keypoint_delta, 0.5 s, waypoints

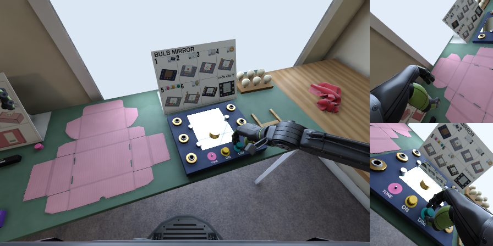R 223 554 324, 0 100 -1, -43 1 90, 19, tips 16 29 124, 24 63 125, 6 63 125, -10 43 56, -22 41 51. L -485 300 267, 0 100 1, -19 1 -98, 45, tips 15 -17 124, 24 -77 125, 6 -77 125, -10 -40 66, -22 -39 59. Base. Head 0 52. Camera 610, 0 78 62, 100 0 0

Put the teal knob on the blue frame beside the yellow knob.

R500508500494499513507499486t500503499i500498500m500498499r500500500l500500500 L500500500499500496501500504t500500500i500500500m500500500r500500499l500500499 B500500500
